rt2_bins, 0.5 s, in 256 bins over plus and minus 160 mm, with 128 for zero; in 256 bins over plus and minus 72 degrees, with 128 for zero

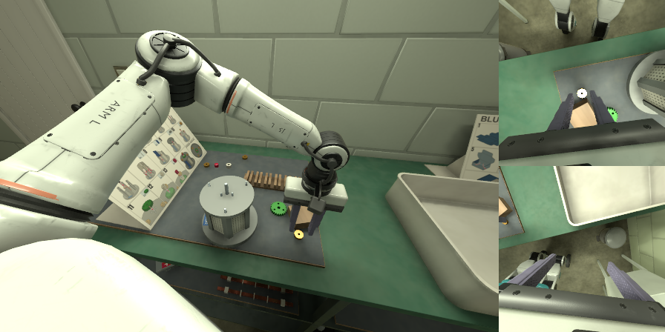R 384 -348 289, 0 0 -100, 0 -100 0, 128. L 445 62 60, 0 0 -100, -33 94 0, 41. Head 32 38. Camera 143 46 489, 67 42 -62, 53 -85 0

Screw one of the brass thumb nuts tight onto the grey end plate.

0 128 128 128 128 128 128 0 128 128 108 128 128 128 174 128 128
